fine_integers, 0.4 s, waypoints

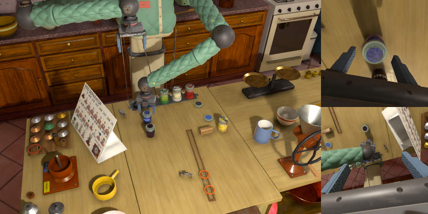R 612 -193 578, 0 0 -100, 0 -100 0, 110. L 534 -123 85, 0 0 -100, 38 93 0, 77. Base. Camera 1899 -335 1297, -74 16 -65, 22 98 0
61246,-19291,57787,31412,-6,-31,11000,53370,-12340,8509,-6046,-30814,-57,7668,0,0,0

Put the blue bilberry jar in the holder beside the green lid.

61243,-19247,57798,31402,2,-20,11000,53375,-12254,5174,-6128,-30786,-36,3668,21,-4,-1
